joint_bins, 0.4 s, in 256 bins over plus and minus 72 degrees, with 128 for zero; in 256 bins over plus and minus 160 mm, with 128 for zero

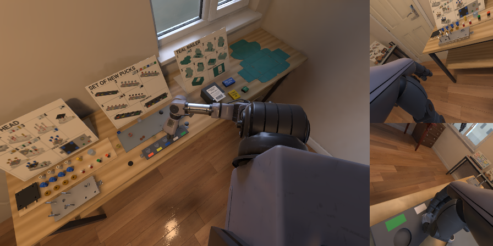R joints -12 37 97 73 -73 -85, 331 -374 28, 7 -1 -100, 17 98 0, 18, tips 15 30 124, 22 63 125, 5 63 125, -12 42 56, -28 41 51. L joints -29 19 141 8 -74 15, 321 310 187, 0 0 -100, -100 0 0, 96, tips 15 12 123, 26 -105 124, 5 -106 125, -16 -106 122, -40 -102 103. Torso joints 612. Base. Camera 176 -61 865, 11 -43 -89, -97 -25 0

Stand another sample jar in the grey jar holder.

132 126 124 127 122 129 55 127 121 130 128 132 129 128 134 130 128 128 128 128 128 128 128 128 128 128 128 128 255 128 128 128 128 128 128 128 128 128 128 128 128 128 128 128 128 128 128 128
